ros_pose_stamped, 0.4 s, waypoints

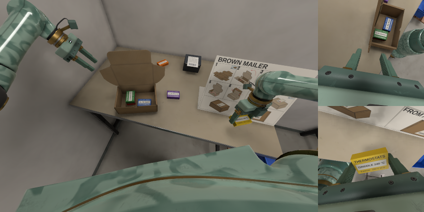R 276 -437 879, -21 0 -98, 2 -100 0, 81. L 619 226 1020, -4 -48 -87, -100 9 0, 50. Base. Camera 136 -12 1350, 51 -9 -85, -17 -98 0
right_pose: {position: {x: 0.2763, y: -0.4370, z: 0.8791}, orientation: {x: -0.995, y: -0.009, z: 0.104, w: 0.001}}
right_gripper: {position: 0.0810}
left_pose: {position: {x: 0.6194, y: 0.2256, z: 1.0202}, orientation: {x: 0.654, y: -0.714, z: 0.169, w: 0.186}}
left_gripper: {position: 0.0502}
base: {forward: 0.0000, left: 0.0000, turn_left: 0.000}

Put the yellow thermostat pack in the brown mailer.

right_pose: {position: {x: 0.3376, y: -0.3113, z: 0.8907}, orientation: {x: -0.997, y: 0.005, z: 0.082, w: 0.002}}
right_gripper: {position: 0.0786}
left_pose: {position: {x: 0.6206, y: 0.2249, z: 1.0204}, orientation: {x: 0.654, y: -0.714, z: 0.169, w: 0.186}}
